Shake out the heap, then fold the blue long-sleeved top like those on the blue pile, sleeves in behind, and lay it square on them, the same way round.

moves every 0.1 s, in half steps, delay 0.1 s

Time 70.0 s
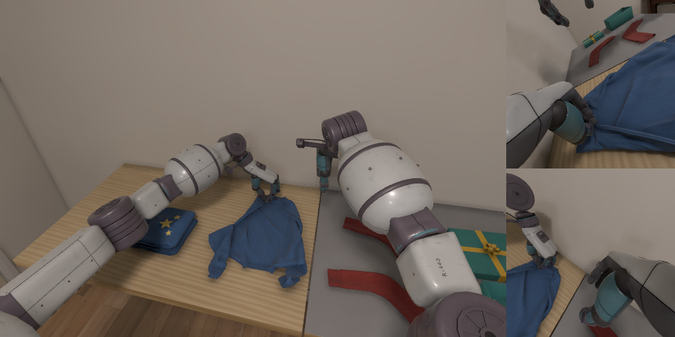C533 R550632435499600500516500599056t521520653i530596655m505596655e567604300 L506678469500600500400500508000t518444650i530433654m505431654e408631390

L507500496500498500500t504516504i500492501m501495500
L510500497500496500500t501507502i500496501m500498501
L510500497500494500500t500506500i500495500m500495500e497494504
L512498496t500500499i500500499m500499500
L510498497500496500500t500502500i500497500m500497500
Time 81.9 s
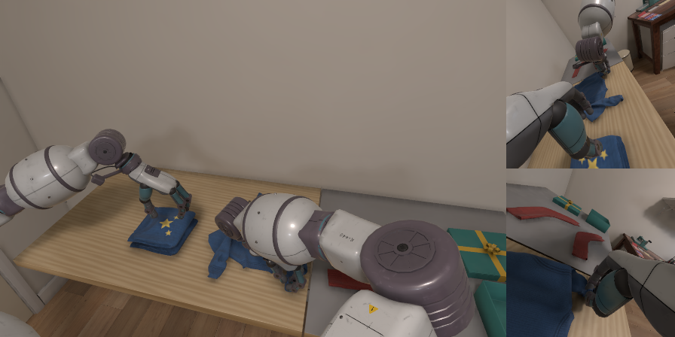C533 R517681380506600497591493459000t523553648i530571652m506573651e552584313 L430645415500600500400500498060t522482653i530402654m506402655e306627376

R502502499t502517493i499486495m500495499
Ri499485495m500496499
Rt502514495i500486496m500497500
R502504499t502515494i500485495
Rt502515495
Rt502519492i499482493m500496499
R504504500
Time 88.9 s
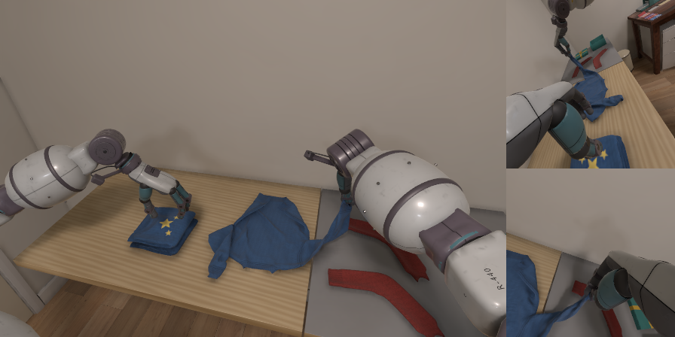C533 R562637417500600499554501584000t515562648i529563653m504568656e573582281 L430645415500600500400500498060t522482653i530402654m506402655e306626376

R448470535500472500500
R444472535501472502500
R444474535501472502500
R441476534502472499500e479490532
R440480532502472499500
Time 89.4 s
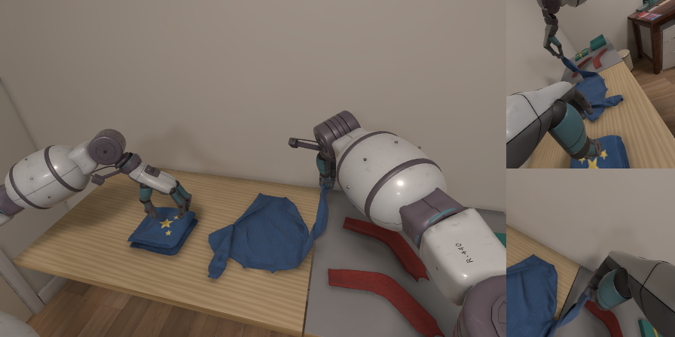C533 R548629427500600499531501595000t515562648i529563653m504568656e568582289 L430645415500600500400500498060t522482653i530402654m506402655e306626376

R439484531501472502500
R443490529501474502500
R443498529500480500500
R442506527500484500500
R436512525501486502500
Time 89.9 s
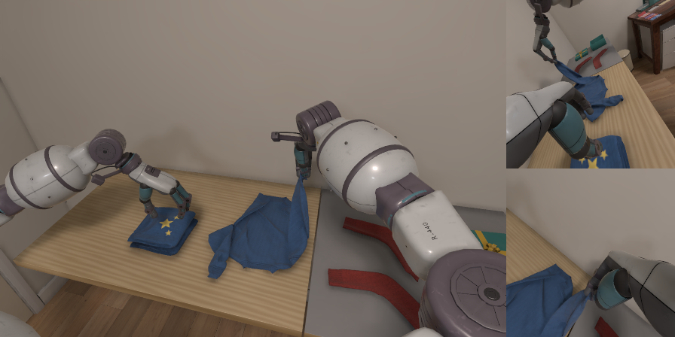C533 R532626435500600499508501600000t515562648i529563653m504568656e563581298 L430645415500600500400500499060t522482653i530402654m506402655e306626376

R438514524501488502500e477502533
R438518524500488500500
R440522524500488500500
R441526521501486502500
R442528520501486502500
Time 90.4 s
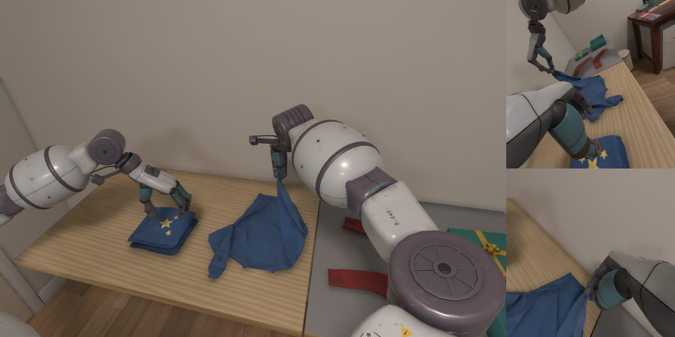C533 R515631441500600499496501600000t515562648i529563653m504568656e556583307 L430645415500600500400500498060t522482653i530402654m506402655e306627376

R447528520502488499500
R449530519500488500500t511524488
R452534517500490500500
R454540516501492502500e480512527
R456550515501494502500
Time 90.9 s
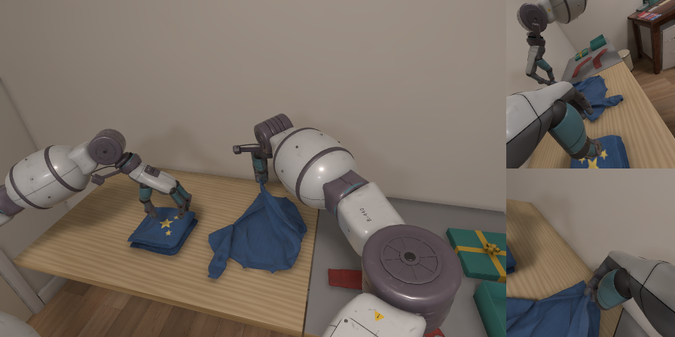C533 R500640446500600499486501599000t515562648i529563653m504568656e551588315 L430645415500600500400500498060t522482653i530402654m506402655e306627376

R458556514500494500500
R457562512500494500500
R461562512502496499500
R463562511502494499500
R468560508500494500500
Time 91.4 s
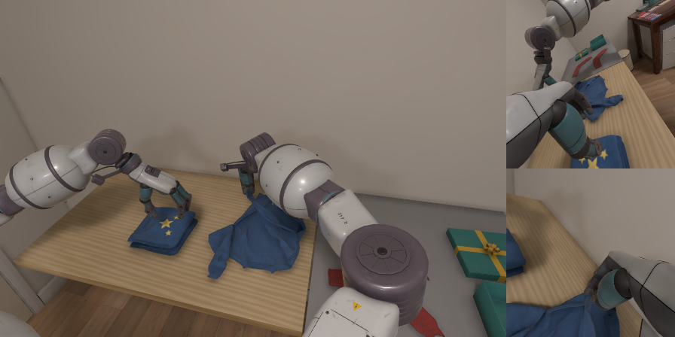C533 R489656450500600500481500598000t515562648i529563653m504568656e546594322 L430645415500600500400500498060t522482653i530402654m506402655e306626376

R475554509501494502500
R481546506
R489526504500498500500
R496508500500498500500
hold
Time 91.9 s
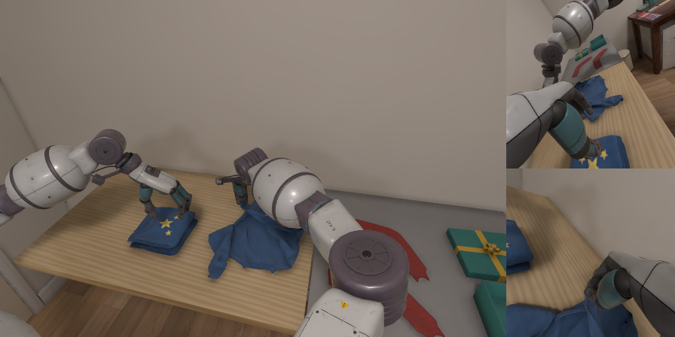C533 R484667452499600500477500597000t515562648i529563653m504568656e543601325 L430645415500600500400500498060t522482653i530402654m506402655e306626376

hold
hold
hold
R496502500500496500500 L496504493500502500500
R490502503500492500500 L493506483500506500500
R486504503500490500500 L489508476500506500500
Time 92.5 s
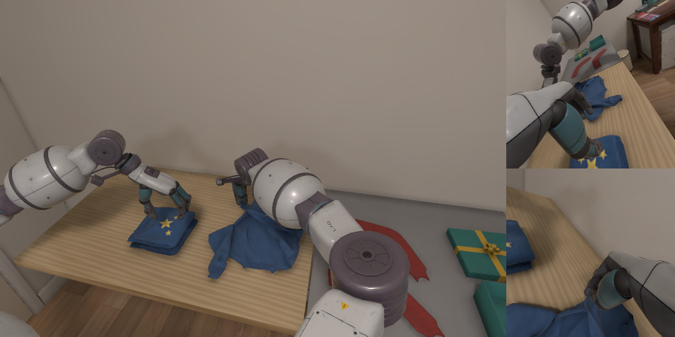C533 R483667452499600500475500597000t515562648i529563653m504568656e543602325 L430645414500600500400500500060t522482653i530402654m506402655e306626376

R483502502500490500500 L488510474500506500500
R481504503500490500500 L486510471500506500500
R481504503500492500500e490500507 L487510468
R479506503500492500500 L486512466498504501500
R479504503500490500500 L485512467498506501500
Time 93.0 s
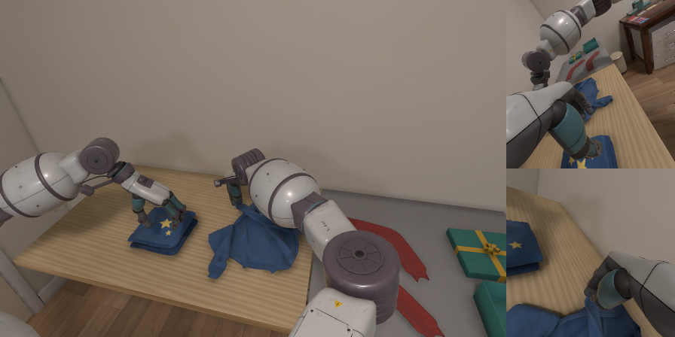C533 R478668452499600500466500594000t515562648i529563653m504569656e541604327 L427648406500600501400500504060t522482653i530402654m506402655e301627373

R482502505500490500500 L486510471500506500500
R486504503500492500500 L489510472500506500500
R488504502500492500500e496520505 L491508475500506500500
R491504500e498532505 L491508480499506498500
R496502500500498500500e501524502
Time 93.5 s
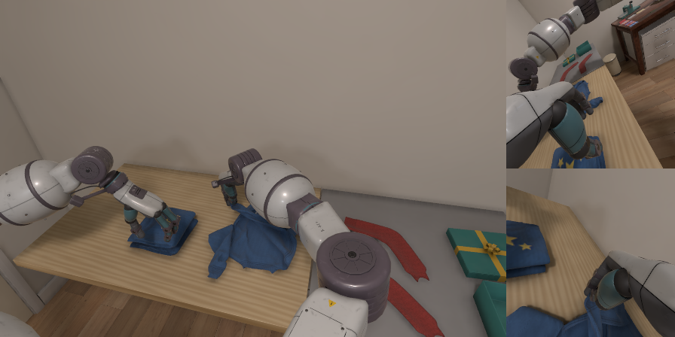C533 R474669453500600500459500591000t515562648i529563653m504569656e539607329 L423650399500600501401500510060t522482653i530402654m506402655e297628369

R500500500 L499502498498500501500
hold
hold
hold
hold
R494498501500502500500
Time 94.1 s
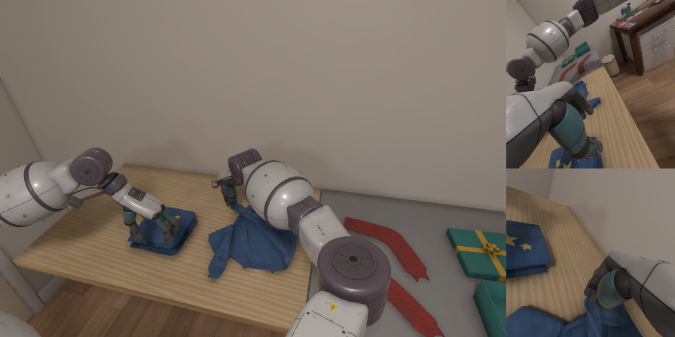C533 R474669453500600500459500591000t515562648i529563653m504569656e539610330 L423651398500600500401500511060t522482653i530402654m506402655e296628369

R488494504500504500500
R484490504500504500500
R486490503500506500500
R489490504500506500500
R493488504500506500500
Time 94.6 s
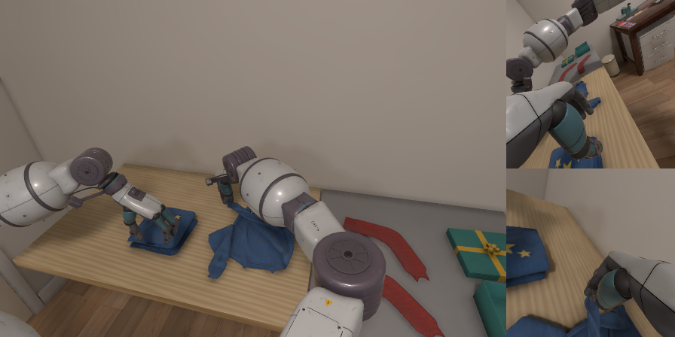C533 R471667454499600500463500593000t515562648i529563653m504569656e537608331 L423651398500600500401500511060t522482653i530402654m506402655e296628369

R495488503500506500500
R496488502500506500500
R506490503500508500500
R519490506500508500500
R535490510500510500500
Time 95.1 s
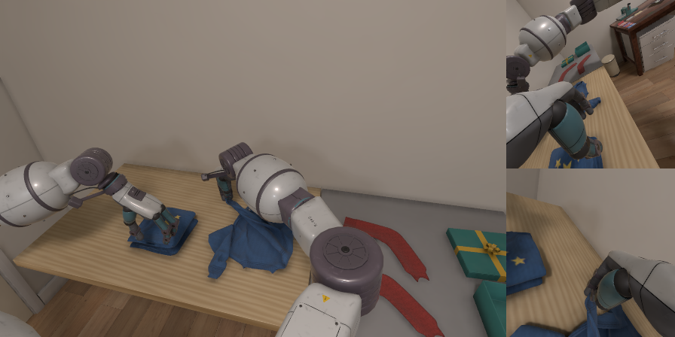C533 R471664455499600500469500595000t515562648i529563653m504569656e536605331 L423651398500600500401500511060t522482653i530402654m506402655e296628369

R549488514500510500500
R559490516500510500500
R561492517500510500500
R560494515500512500500
R555496513499512498500
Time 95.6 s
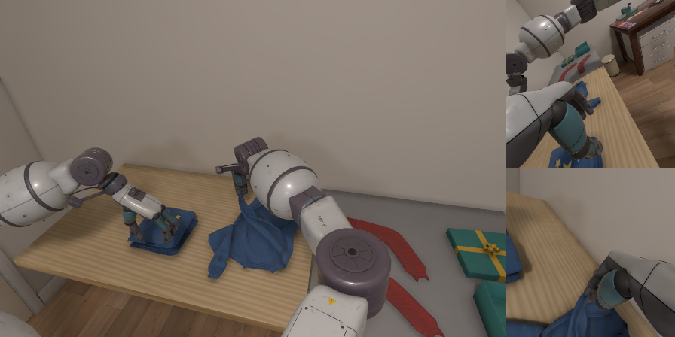C533 R485661459499600500478500597000t515562648i529563653m504569656e538604330 L423651398500600500401500511060t522482653i530402654m506402655e296628369

R548502513501510497500
R542506511502510499500
R541512509500510500500
R543516508500508500500
R541520508502508499500
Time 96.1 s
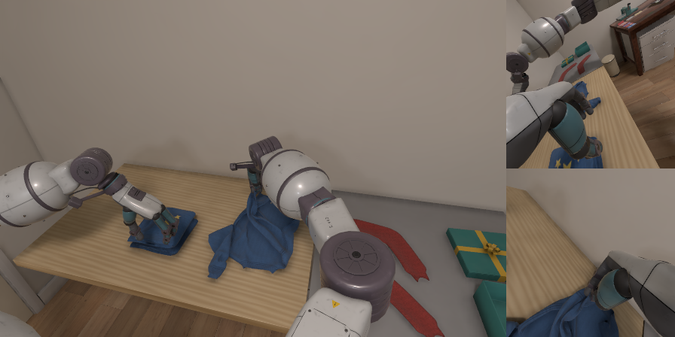C533 R498663462499600499487501599000t515562648i529563653m504569656e540605329 L423651398500600500401500511060t522482653i530402654m506402655e296628369

R536520508502510499500e504500498
R532520508500510500500
R529522507500510500500
R524526507499508498500
R522526506500506500500 L500500500
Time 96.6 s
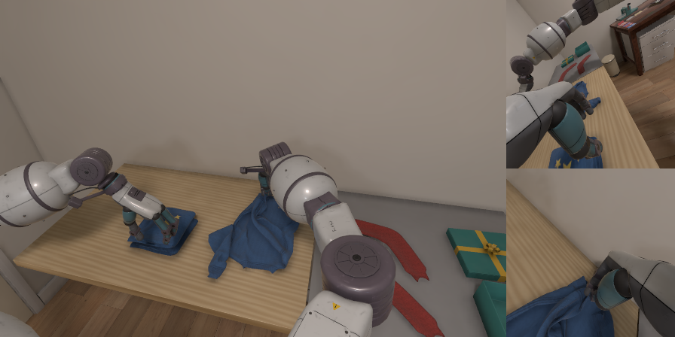C533 R507669464499600500496500600000t515562648i529563653m504569656e541607328 L423651398500600500401500511060t522482653i530402654m506402655e296628369

R517526507500504500500
R516528505500504500500
R512524505502504499500
R509522504502506499500
hold
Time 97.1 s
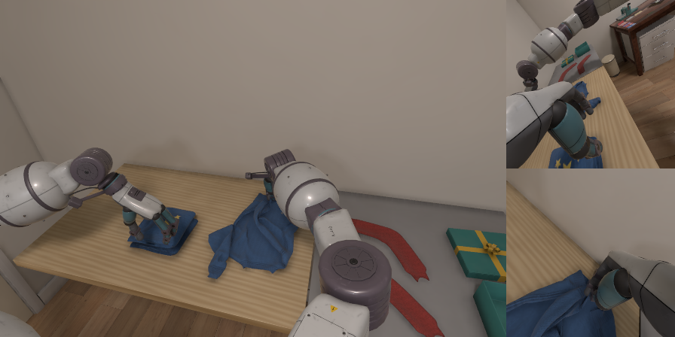C533 R511676466499600500500500600000t515562648i529563653m504569656e540611329 L423651398500600500401500511060t522482653i530402654m506402655e296628368

R500504500
hold
hold
R509504500500502500500
R515506499500506500500
R517506498500508500500
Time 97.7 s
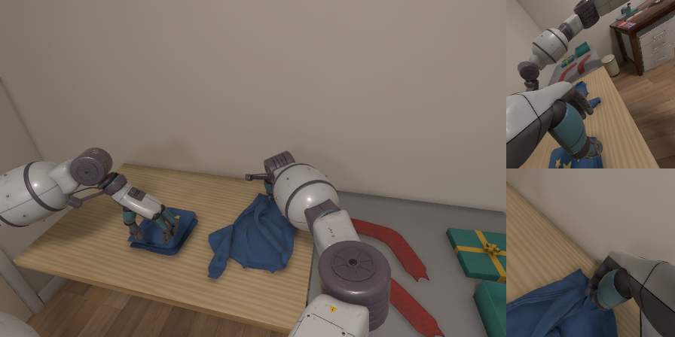C533 R512677466499600500501500600000t515562648i529563653m504569656e540612329 L423651398500600500401500511060t522482653i530402654m506402655e296628368

R514502497500506500500
R509500500t510515493i500486493m502489494
R505500502500502500500t508500501i500496498m502494497
Rt507485504i500508501m501502498
Rt506479505i500512502m501505499
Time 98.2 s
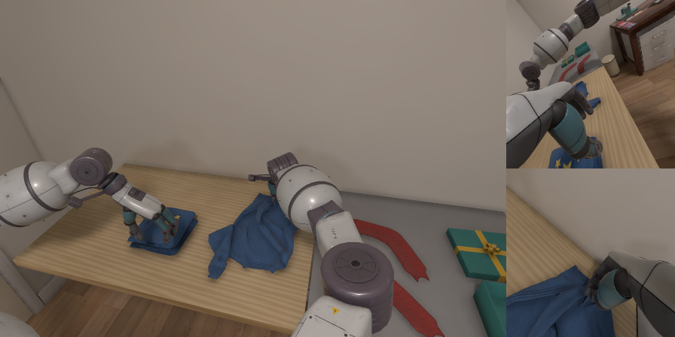C533 R515678465499600500506500600000t515562648i530562653m504569656e541612328 L423651398500600500401500511060t522482653i530402654m506402655e296628368

Rt508475506i500514502
Rt509478505i500513502
Rt502494501i500503500
Rt499501500m500502500
R501500502t498503499i500499500m500503500
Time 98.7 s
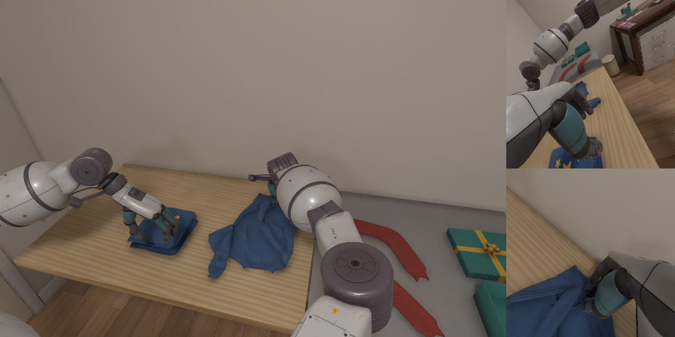C533 R515678465499600500506500600019t524536654i530577655m505574655e541612328 L423651398500600500401500511060t522482653i530402654m506402655e296628368

hold
Ri500501500
Rm500501500
Rt500497500i500503500m500503500
R502500499
hold
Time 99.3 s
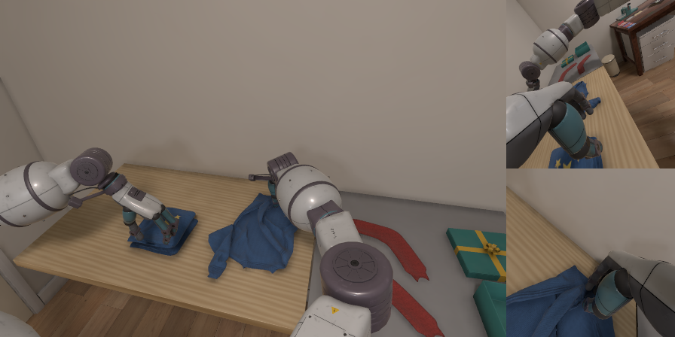C533 R515678466499600500506500600020t522538653i530578655m505578655e541612328 L423651398500600500401500511060t522482653i530402654m506402655e296628368

Rt500499500
Rt500497500i500503500m500503500
R500498500
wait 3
Rt500499500i500501500m500501500
R502494499
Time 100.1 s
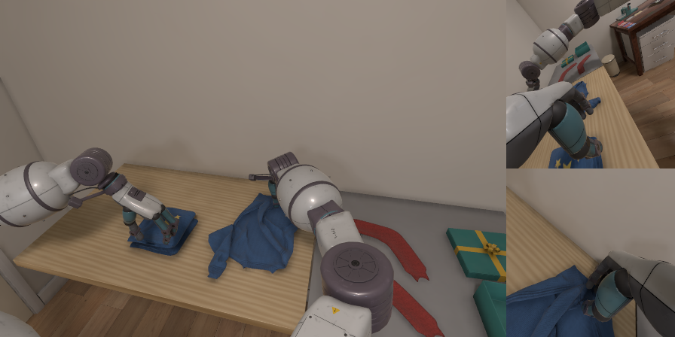C533 R516678465499600500506500600028t521534653i530582655m505582655e541612328 L423651398500600500401500511060t522482653i530402654m506402655e296628368

R502484499
R504472498t500499500i500501500
R504464498m500501500
R505462497t500499500i500501500
R504462495t500499500
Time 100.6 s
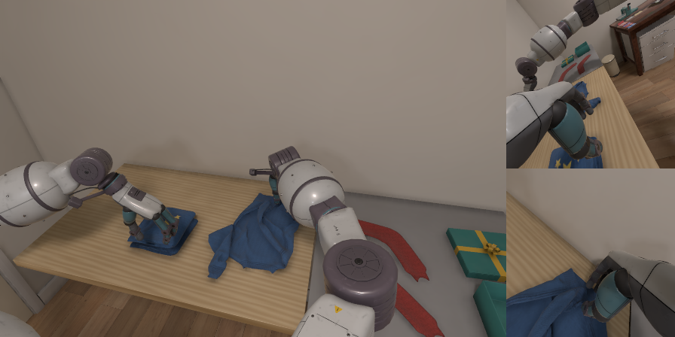C533 R516671465499600500506500600030t521533653i530583655m505583655e542609328 L423651398500600500401500511060t522482653i530402654m506402655e296628368

R508464493t500498500i500501500m500501500
R512466489500502500500t500499500
R519466481500504500500t500498500i500501500m500502500
R525464475500504500500t500499500
R533464468498504501500i500501500
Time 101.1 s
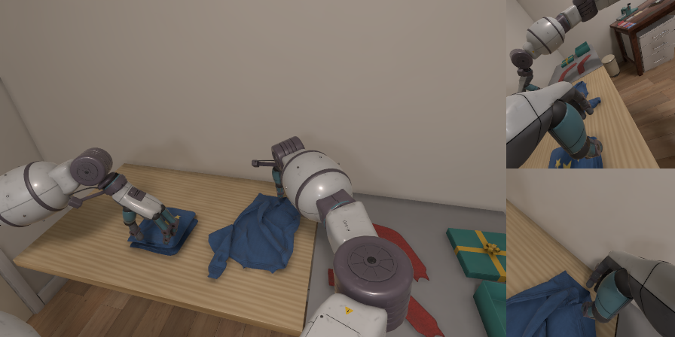C533 R520662462500600500508500600034t521531653i530585655m505585655e545604325 L423651398500600500401500511060t522482653i530402654m506402655e296628368

R536464462
R541462457500502500500t500499500i500502500m501501500
R544462456500504500500i500501500e539472454
R548462451t500498500i500502499m500501499
R551462447498504501500
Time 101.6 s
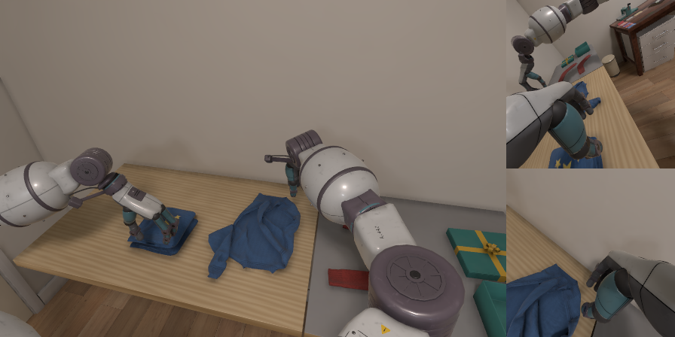C533 R531651451500600501511499599036t521530653i530586655m506587655e555598314 L423651398500600500401500511060t522482653i530402654m506402655e296628368

R554466444t500498500i500501500m500501500
R554466444498502501500i500501500m500502500
R555468443498504501500
R555466443t501498500i500501500
R554468444500502500500m500501500e532482442
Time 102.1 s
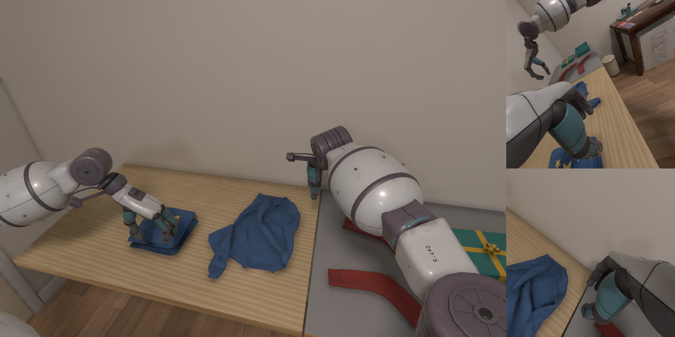C533 R545642435499600500514500599039t521528653i530588654m506588654e566594299 L423651398500600500401500511060t522482653i530402654m506402655e296628368

R552472445497504499500i500502500m500501500e528482442
R551472447t500499500
R548474451498502501500t500499500m500501500
R545478453500504500500m500501500
R541480457
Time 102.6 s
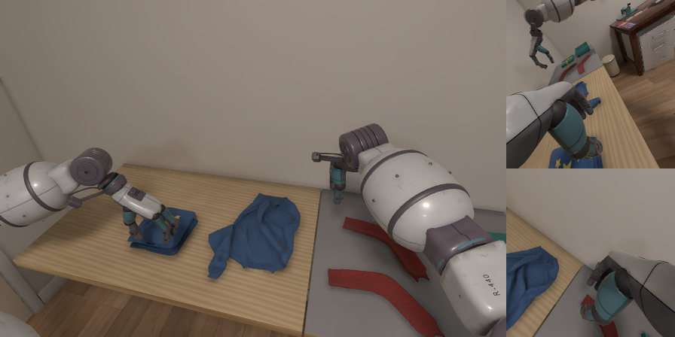C533 R559635421499600500517500599043t521526653i530590654m506590654e574591284 L423651398500600500401500511060t522482653i530402654m506402655e296628368

R523488476
hold
R501502502
hold
hold
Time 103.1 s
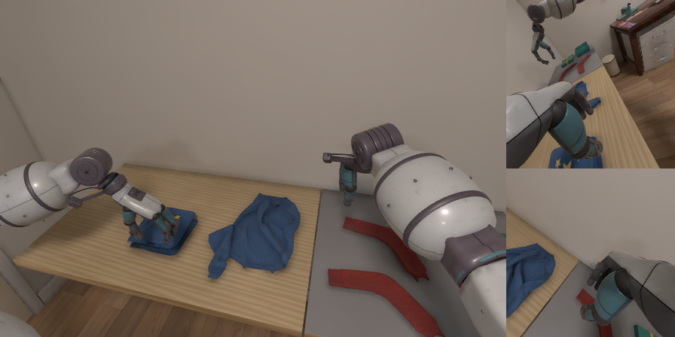C533 R563632417500600500518500598043t521526653i530590654m506590654e576591278 L423651398500600500401500511060t522482653i530402654m506402655e296628368

R499500498
L510502497500502500500t500499500i500501500m500501500
L528506494500508500500
L544510490500510500500t500498500
L552512487500510500500t500495500i500503500m500502500e544508531
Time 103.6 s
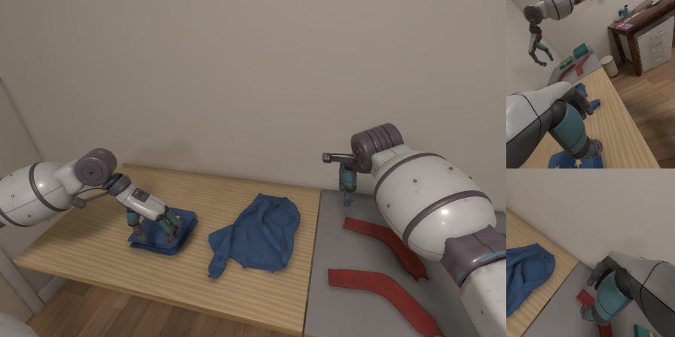C533 R563632416500600500518500598044t521526653i530590654m506590654e576591278 L427652397500600500401500514059t522482653i530402654m506403655e298629370

L556514486500512500500t500499500i500501500e547508532
L558516485500512500500t500497500i500502500e548512531
L559518486500510500500t500493499i500505499m500503499e553512530
L559520486500510500500t500499500i500501500m500501500
L557522487502510499500t500495500i500503500m500503500
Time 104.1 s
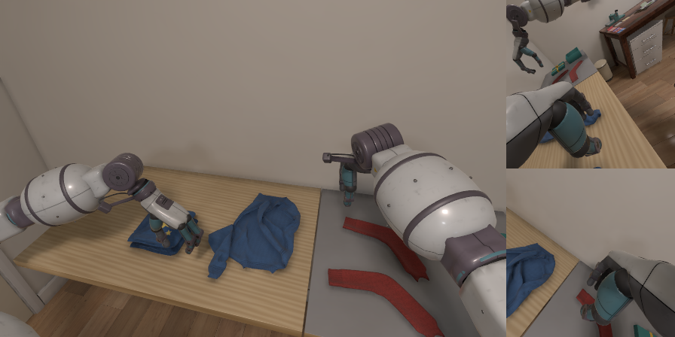C533 R563632416500600500518500598044t521526653i530590654m506590654e576591278 L442656393499600500403499524049t522476653i530406654m506406654e311632379

L554522487502510499500t500502500i500500501m500501500
L546520489499510498500t500501500i500500501m500501500
L539520492499512498500i500501500m500501500
L533522494500510500500
L527526495500508500500
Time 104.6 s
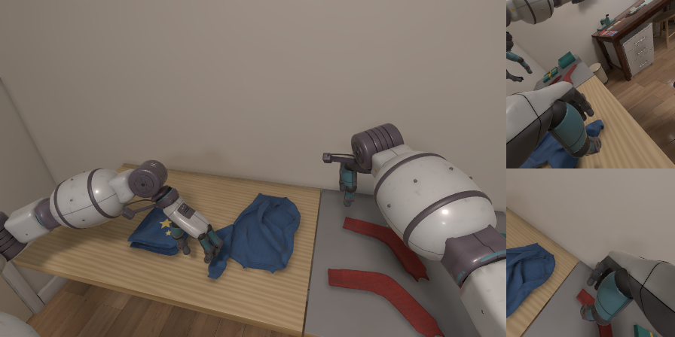C533 R563632416500600500518500598044t521526653i530590654m506590654e576591278 L455662390500600500406500534049t522476653i530407655m506407654e324637385

L523526497500508500500t500499500
L521528497502506499500
L520528496502506499500e516508505
L517528498500506500500
L513526500500506500500t500498500i500501500
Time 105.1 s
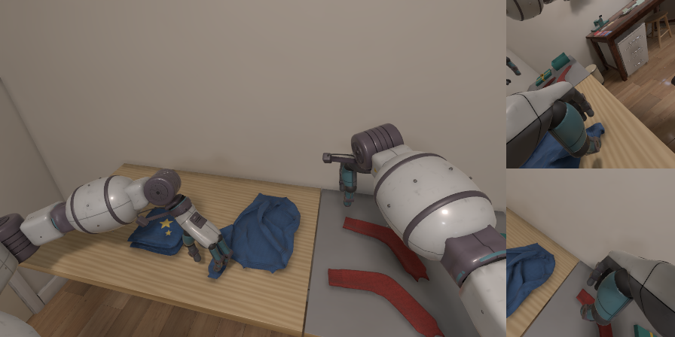C533 R563633416500600500518500598044t521526653i530590654m506590654e576591278 L461669389500600500408500540048t522476653i530408654m506408654e331640387

L509524500500508500500t500499500m500501500
L506516499
Lt500501500
hold
hold
hold
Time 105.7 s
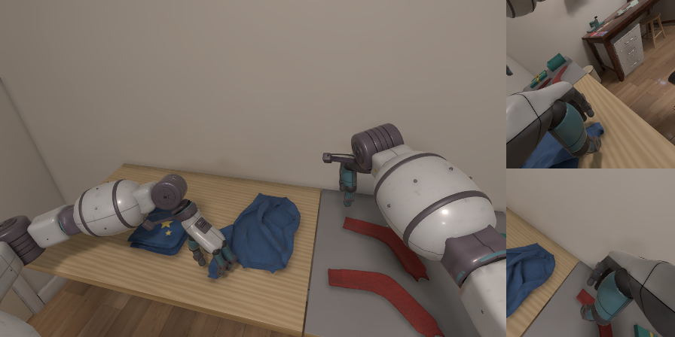C533 R563632416500600500518500598044t521526653i530590654m506590654e576591278 L463673389500600500410500544046t522475653i530409654m506409654e333643387

L499508503499500498500
L500514504
L500520504499500498500t500499500
L500522504499500498500
L500522504499500498500
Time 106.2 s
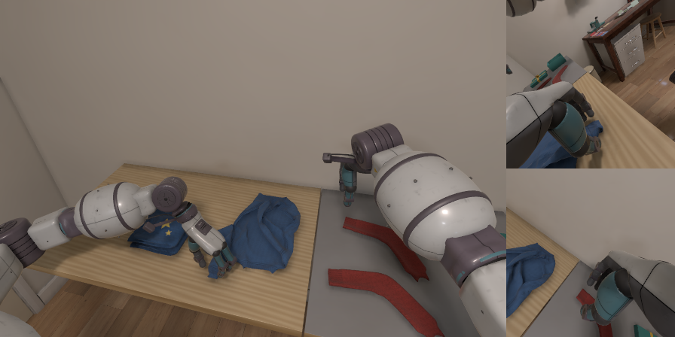C533 R563632416500600500518500598044t521526653i530590654m506590654e576591278 L463677390501600499410501544046t522475653i530409654m506409654e333644387

L500518504i500501500m500501500
L501514502498500496500t500497500i500502500
L501510502t500499500i500501500
hold
L500504500t499501500
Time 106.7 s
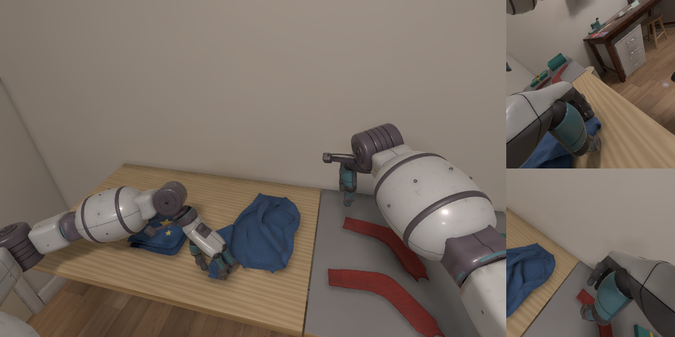C533 R563632416500600500518500598044t521526653i530590654m506590654e576591278 L464680391503600498410503544043t522474653i530410654m506410654e332647386

Lt499499500i500501500m500501500
Lt499498500
Lt500491498i500506499m500503499
Lt501483497i500510498m500505499
Lt501480495i500512497m500506498
Lt502474493i500516496m500510498
L500502500t501483495
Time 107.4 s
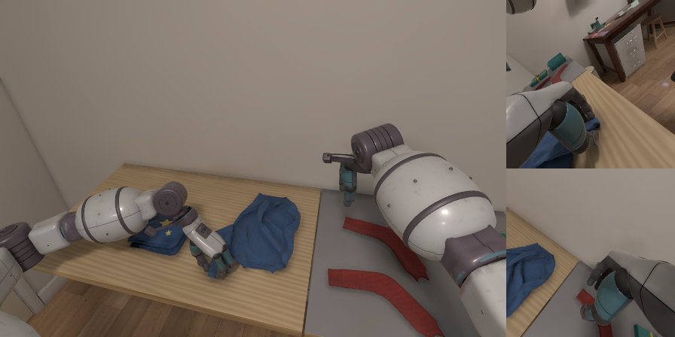C533 R563633417500600500518500598044t521526653i530590654m506590654e576591278 L464681391503600498410503544022t523459650i530420653m506415653e332647386

Li500509498m500507499
Lt500498500i500504500m500504500
Lt500501502i500502501m500502501
Lt499503502
Lm500501501
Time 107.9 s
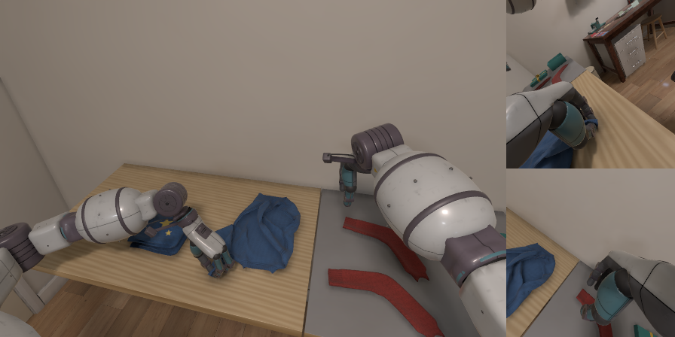C533 R563632416500600500518500598044t521526653i530590654m506590654e576591278 L464681391503600498410503544001t523447648i530428652m506424652e332648385

Lt499503502
Lt500501501m500502500
Lt501495499i499504499m500503499
Lt501491497i499507499m500504499
Lt502481493i499513496m500507498
Lt503478490i500516494m500508497
Lt504474488i500519492m500508497
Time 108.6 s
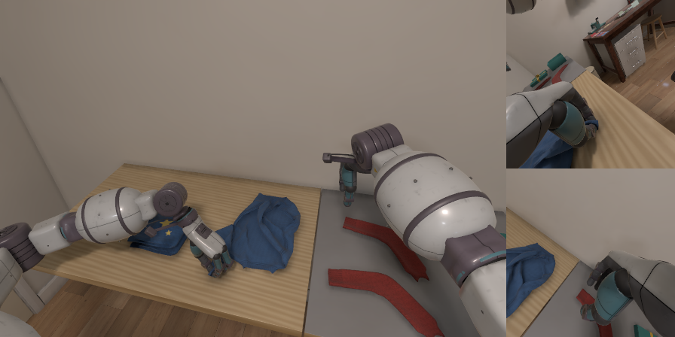C533 R563632416500600500518500598044t521526653i530590654m506590654e576591278 L464681391503600498410503544000t522448650i529430653m506430652e332647385

Lt504474488i500520492m500506498
Lt504474488m501505499
Lt504474487i499521491m501506498
Lt504473487i498522491
Lm500507497
hold
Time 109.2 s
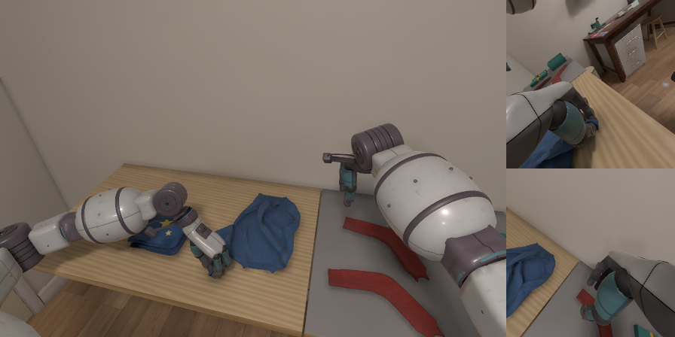C533 R563632416500600500518500598044t521526653i530590654m506590654e576591278 L464681391503600498410503544000t521447650i531431654m506434651e332647385

Lt505472487i499523490
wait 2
R507500496 L499490503500492500500m501507497
R516500491500502500500 L498478505501486502500t506471486
R520498487 L499466507501482502500i500524489m501508497e490474503
R521498484 L500460509501482502500
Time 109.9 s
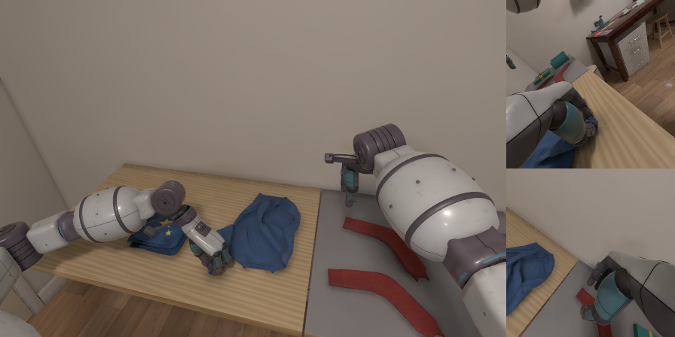C533 R565633416500600500518500598044t521526653i530590654m506590654e577591277 L463678391502600498408503539000t520447650i529430654m506434652e331646386

R523498483 L499456514501482502500t505471486
R525500484 L499454514501480502500
R527500483500502500500 L501452518501480502500i496523490
R529498482e507500483 L501452518501482502500
R530498479e506496478 L502456520501482502500m500508496
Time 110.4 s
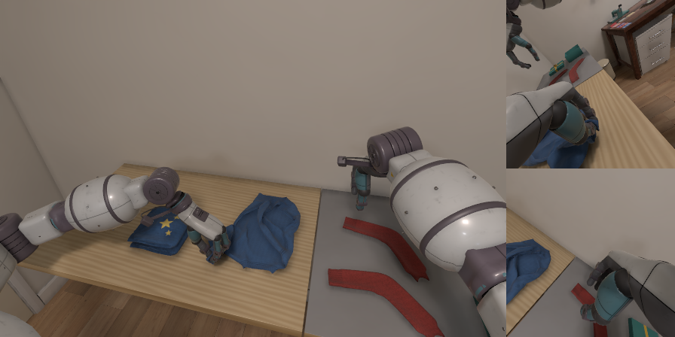C533 R571632411500600500519500598044t521526653i530590654m506590654e579593273 L463667395501600500402501522000t521446650i531431654m506434652e330639387

R531498478 L503456521501482502500t508471486i503525489m501510496
R531498478 L503458523500476500500
R532496480500502500500 L506456524502470499500t508470486e497470504
R533498477 L506458528502468499500e503468505
R533498477 L507454535500468500500e508470507
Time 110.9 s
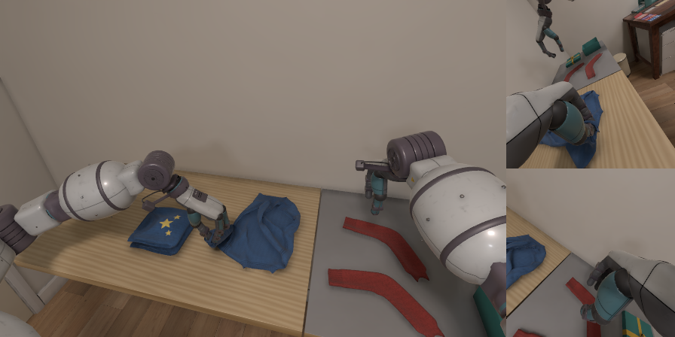C533 R580632406500600500520500598044t521526653i530590654m506590654e581593267 L464655401500600500400500501000t518446650i526431654m506433653e331632388

R533498477 L510456540500468500500e515472508
R533498477500502500500 L514456542500468500500
R533498477 L515458544502468499500
R533500477 L515460544503468501500
R534498479 L516462546503468501500
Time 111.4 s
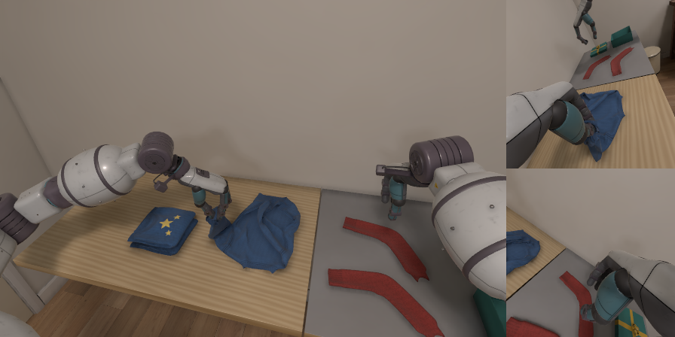C533 R589631399500600500521500598044t521526653i530590654m506590654e583594261 L467643412500600499404500471000t518446651i526431654m506433653e335625390

R532498480 L518466545500468500500
R530498479498502501500 L518470545500468500500
R528500480 L518476542502468499500e527472508
R527498483 L521480539504468500500
R527498483 L525482539503468501500
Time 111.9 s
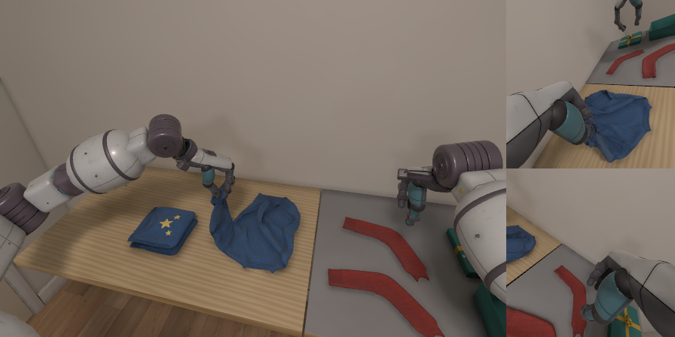C533 R597631394499600499522501598044t521526653i530590654m506590654e584596257 L472634424500600499417500444000t518446651i526431655m506433653e343618393

R524498485500502500500 L535482536502468499500
R522500486e501496486 L541486534504468498500
R520500487 L547488532504468500500i503526488
R517498489 L549488528503468501500
R510500493 L551490527503466501500m501511494
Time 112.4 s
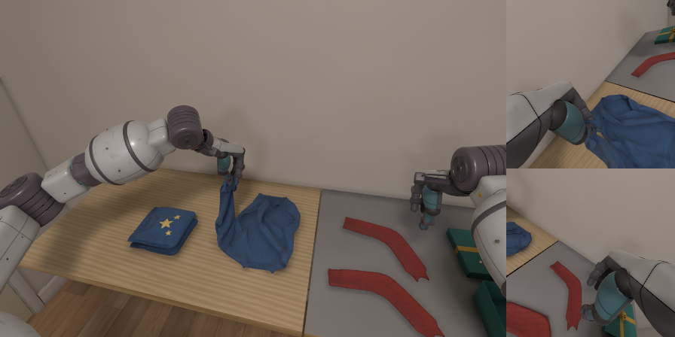C533 R604630390499600499523501597044t521526653i530590654m506590654e585596254 L481629434501600501438501422000t519446651i527431655m506433654e356613395

L552492524504468498500
L551496518504468498500t506470485
L549498514504468500500i497523489e570476499
L546502509504470500500
L546504505504474500500
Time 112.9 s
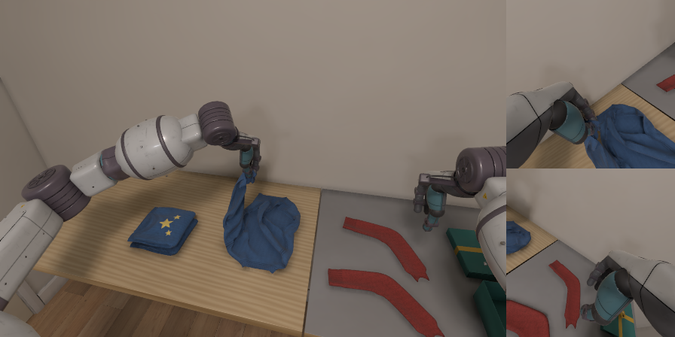C533 R605630389499600499523501597044t521526653i530590654m506590654e585596253 L494627440501600503465503406000t520446651i531433654m506433654e375608396

L548514504503476501500
L551516502504476500500
L551522497504476500500
L550524496504476500500
L550526496503474501500e571498484
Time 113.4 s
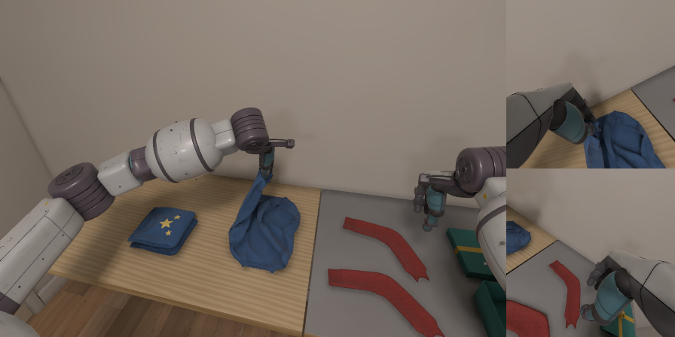C533 R605630389499600499523501597044t521526653i530590654m506590654e585596253 L507630441501600506488506401000t519445651i530433654m506433654e392607394

L549528494503474501500e575496482
L548528492504476500500
L546528493504476500500
L543530495505480502500
L542536493504484503500
